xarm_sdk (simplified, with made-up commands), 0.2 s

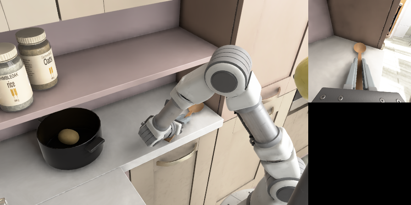R 428 15 926, 36 -86 -37, -92 -39 0, 12. Camera -182 554 1597, 67 -44 -60, -54 -84 1
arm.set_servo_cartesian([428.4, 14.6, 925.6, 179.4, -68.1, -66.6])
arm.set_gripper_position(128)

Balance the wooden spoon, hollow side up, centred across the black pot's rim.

arm.set_servo_cartesian([429.0, 21.3, 940.6, 181.2, -68.2, -67.8])
arm.set_gripper_position(1)
